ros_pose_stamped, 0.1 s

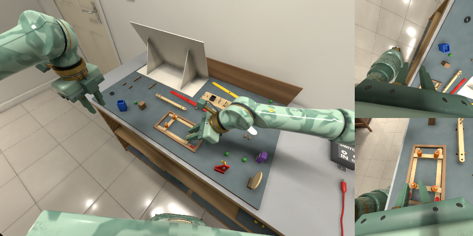R 419 -20 64, 11 60 -79, 98 -17 0, 24. L 427 299 186, 1 1 -100, 94 -35 0, 30. Base. Camera 144 7 511, 62 6 -78, 9 -100 0
right_pose: {position: {x: 0.4194, y: -0.0202, z: 0.0644}, orientation: {x: -0.725, y: -0.608, z: -0.249, w: 0.208}}
right_gripper: {position: 0.0235}
left_pose: {position: {x: 0.4271, y: 0.2993, z: 0.1863}, orientation: {x: -0.821, y: -0.571, z: -0.006, w: 0.004}}
left_gripper: {position: 0.0298}
base: {forward: 0.0000, left: 0.0000, turn_left: 0.000}

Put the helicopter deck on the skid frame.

right_pose: {position: {x: 0.4403, y: -0.0363, z: 0.0866}, orientation: {x: -0.741, y: -0.603, z: -0.230, w: 0.185}}
